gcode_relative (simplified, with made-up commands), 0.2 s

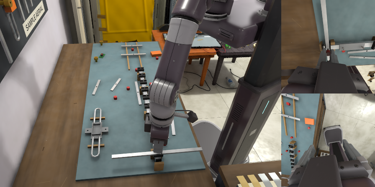R 343 67 260, 0 0 -100, 0 -100 0, 94. L -196 613 95, 0 -1 -100, 76 -65 1, 15. Base. Camera -537 903 667, 66 -42 -63, -53 -85 2

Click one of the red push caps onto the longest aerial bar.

T2 G91 G1 X0.2 Y-0.4 Z-3.0 A0.0 B0.0 C0.0 S0.0
